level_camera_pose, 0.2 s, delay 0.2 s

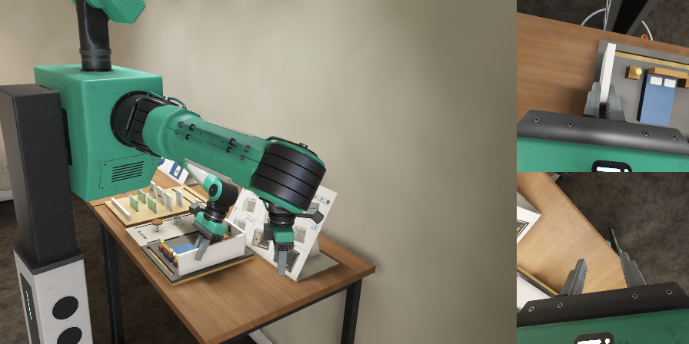R 76 603 988, 0 100 0, 10 0 -99, 52. L -166 686 1160, -36 90 -26, -58 0 81, 10. Base. Camera 757, 1 33 94, 100 -3 0
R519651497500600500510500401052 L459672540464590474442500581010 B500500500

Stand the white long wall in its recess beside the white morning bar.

L459673540462588472441500581000
